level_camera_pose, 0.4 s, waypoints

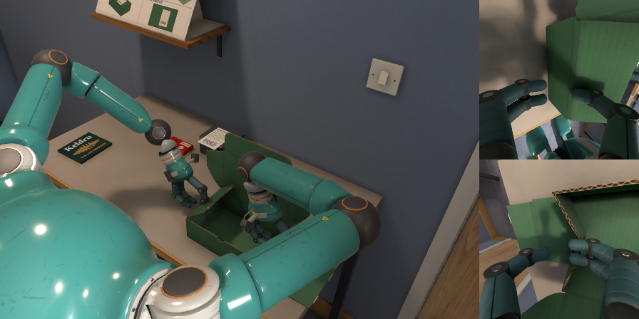R 105 808 697, 26 95 -19, -75 32 58, 26, tips 0 -21 129, 12 21 131, -12 22 132. L -103 805 838, 45 82 -35, 65 -57 -51, 33, tips 0 26 128, 12 -24 131, -12 -24 130. Base. Camera 871, 1 61 79, 100 -2 0
R526702424526595481425532558026t500500500i500500500m500500500 L474701459545582465565443449033t500500500i500500500m500500500 B500500500

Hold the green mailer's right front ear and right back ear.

R526703424526595481424532557026m500499499 L475705459523596482575471441034t500502503
